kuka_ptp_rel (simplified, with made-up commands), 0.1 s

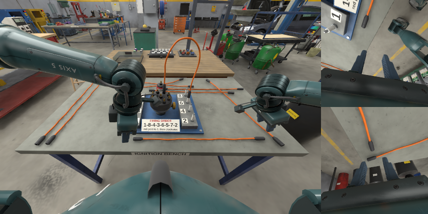R joints 120 70 -128 118 -108 98 -48, 389 -433 110, 2 -50 -87, 100 4 0, 40. L joints 117 27 -107 125 -71 89 15, 317 119 155, -1 26 -96, -97 -23 -5, 40. Torso joints 331. Base. Head 0 43. Camera 113 0 465, 73 0 -68, 0 -100 0

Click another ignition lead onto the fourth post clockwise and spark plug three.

R: PTP_REL {A1 -1.69, A2 -0.14, A3 -0.47, A4 -0.20, A5 -1.17, A6 -1.49, A7 0.82}
L: PTP_REL {A1 -2.10, A2 -4.83, A3 -1.58, A4 -5.26, A5 -1.16, A6 1.70, A7 -3.46}
